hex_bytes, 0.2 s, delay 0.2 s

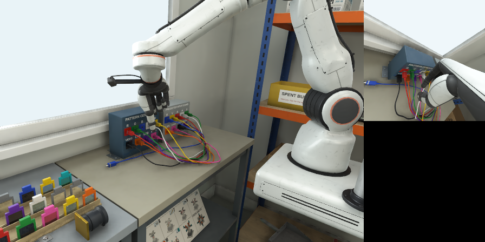R -92 275 824, 16 98 13, -21 -10 97, 5, tips 22 48 177, 22 85 178, 9 62 106, -14 57 94, -31 55 84. Base. Camera 427, 2 30 95, 100 -6 0

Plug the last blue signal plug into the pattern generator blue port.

8FF7787DE7D87A7647F7D800800800800800800800800800800800800800800800800800800
